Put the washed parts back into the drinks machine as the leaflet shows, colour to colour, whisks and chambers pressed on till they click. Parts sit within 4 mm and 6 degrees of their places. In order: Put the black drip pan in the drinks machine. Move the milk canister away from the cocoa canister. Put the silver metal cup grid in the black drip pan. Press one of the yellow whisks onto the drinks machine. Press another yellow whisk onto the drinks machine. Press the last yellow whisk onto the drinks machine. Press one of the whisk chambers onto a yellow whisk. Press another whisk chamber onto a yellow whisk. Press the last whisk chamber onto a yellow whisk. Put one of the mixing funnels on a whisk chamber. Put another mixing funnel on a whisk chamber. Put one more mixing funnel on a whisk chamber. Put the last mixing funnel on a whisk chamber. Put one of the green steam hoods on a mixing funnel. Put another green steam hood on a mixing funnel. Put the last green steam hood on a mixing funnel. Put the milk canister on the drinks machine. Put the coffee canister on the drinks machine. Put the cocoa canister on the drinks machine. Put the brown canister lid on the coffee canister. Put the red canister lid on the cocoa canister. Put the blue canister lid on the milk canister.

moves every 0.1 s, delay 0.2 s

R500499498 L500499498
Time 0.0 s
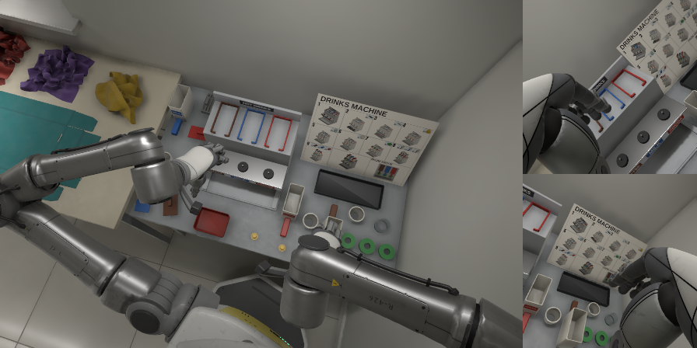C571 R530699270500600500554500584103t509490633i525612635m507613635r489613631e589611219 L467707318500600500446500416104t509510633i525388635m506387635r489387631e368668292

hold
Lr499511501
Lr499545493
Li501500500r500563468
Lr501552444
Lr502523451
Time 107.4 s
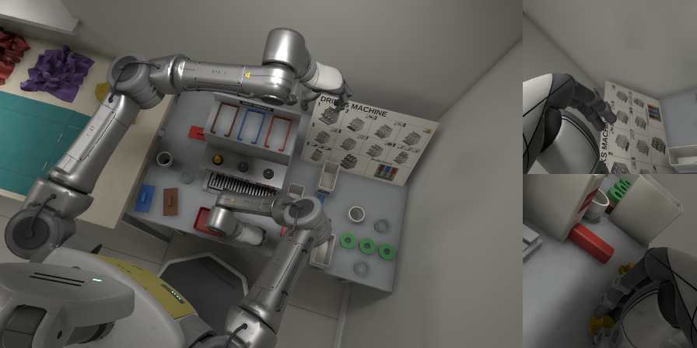C571 R495814296500600500595500470010t516536634i526561636m507564635r489543570e530709287 L540689359501600500401501489067t512491634i526408636m507407635r489456571e429663360

R499474503500498500500t500507498i499496499r500500497
R498463507500496500500t500507498m499495498r500500497
R497456512500494500500t500507498i499495499r500501497
R496451517500492500500t500509497i499495498m499494497r500501497
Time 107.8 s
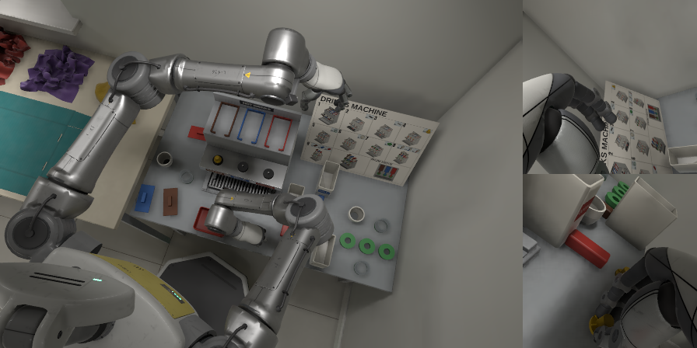C571 R494809296500600500596500471009t516537634i526561635m507564635r489543567e531705288 L540689359501600500401501489067t512491634i526408636m507407635r489456571e429663360

R495449522500490500500t500510497i499494498r500501497
R495449526500489499500t500509497m500498499
R494452530500488499500t500509498i498492498r500501498
R493456534500488500500t500509498i498492497
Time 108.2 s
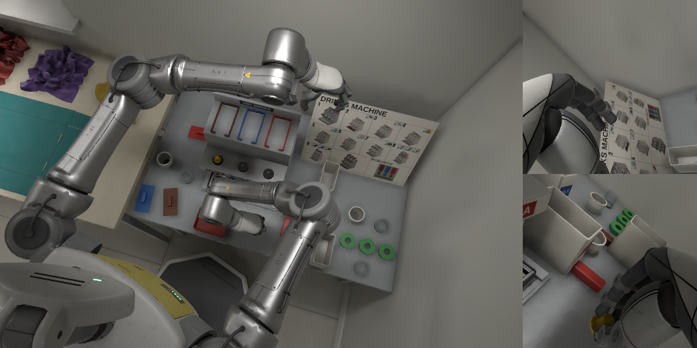C571 R493787304500600500599500484006t516538634i526561636m506560633r489544562e531685293 L540689359501600500401501489067t512491634i526408636m507407635r489456571e429663360

R492462540500488500500t500507498i499493497m500499500r500502499
R491468545500488500500t500506499i499494498m500500501
R490476549500488500500t500506498
R490484552501488500500t500506498m500499500
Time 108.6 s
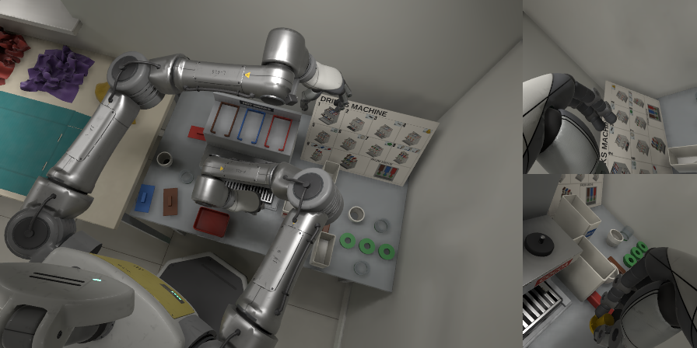C571 R491771317500600500600500499006t516538634i526561636m506560634r489546561e529674294 L540689359501600500401501489067t512491634i526408636m507407635r489456571e429663360

R490490552501489500500t500507498m500498499
R490494550501491500500t500509497i498493497
R492500541501493500500t500509497
R494506528501494500500t500510497i498492497m500497499
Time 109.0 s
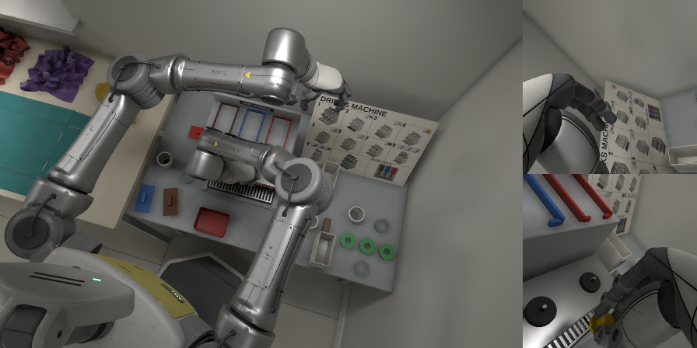C571 R486764341500600499599500517006t516538634i526561636m506560634r489547561e520668299 L540689360501600500401501489067t512491634i526408636m507407635r489456571e429663360

R497512515t500510497i499491497
R499515505502498501500t500510497
R500513499t500510497m500498499
R501506498t500510497
